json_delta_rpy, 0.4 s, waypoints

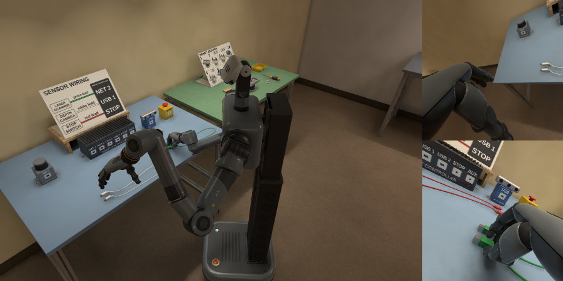R 438 -277 20, 32 -15 -93, 55 -77 32, 13, tips 17 33 123, 25 63 124, 6 62 125, -13 40 66. L 497 347 342, 0 0 -100, -100 0 0, 96, tips 17 13 122, 29 -106 123, 6 -107 125, -18 -107 121. Base. Camera 128 1082 1091, 4 -80 -60, -100 -5 0

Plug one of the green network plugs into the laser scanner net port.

{"right": {"position": {"x": 0.2, "y": -0.1, "z": -3.2}, "rotation": {"roll": -0.2, "pitch": 0.1, "yaw": 0.7}, "grip": 0.00, "thumb": {"thumb_x": 2.0, "thumb_y": 21.0, "thumb_z": -7.8}, "index": {"index_x": -0.6, "index_y": -10.6, "index_z": -3.2}, "middle": {"middle_x": 0.0, "middle_y": -11.5, "middle_z": -4.5}, "ring": {"ring_x": 0.0, "ring_y": 0.0, "ring_z": -2.0}}, "left": {"position": {"x": 1.2, "y": -0.2, "z": 0.0}}, "base": {"forward": -0.4, "left": 0.0, "turn_left": 0.0}}
